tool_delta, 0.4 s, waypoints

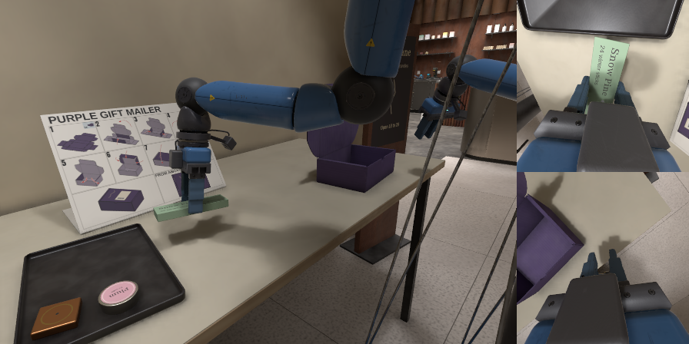R 536 197 965, -12 89 45, 97 0 26, 24. L -151 253 582, -9 98 -16, -46 10 88, 48. Base. Camera 335, -1 31 95, 100 3 0

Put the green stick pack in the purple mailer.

R500500500 L349504464502499489490 B500500500
